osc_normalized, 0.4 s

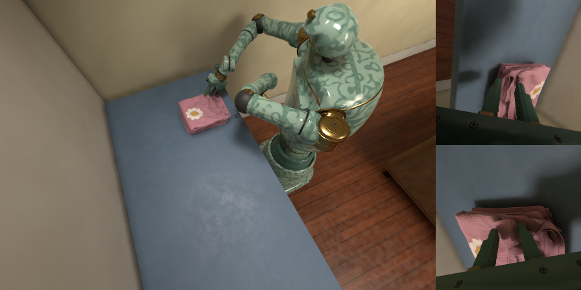R 551 -160 74, 52 29 -80, -70 -40 -60, 32. L 385 -60 82, 67 38 -63, 55 31 77, 22. Base. Camera 415 619 971, 6 -46 -89, -100 -8 -2

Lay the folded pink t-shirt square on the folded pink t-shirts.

[0.005, 0.005, -0.011, -0.087, 0.143, 0.001, 0.54, 0.000, 0.000, 0.000, 0.000, 0.000, 0.000, 0.60, 0.000, 0.000, 0.000]
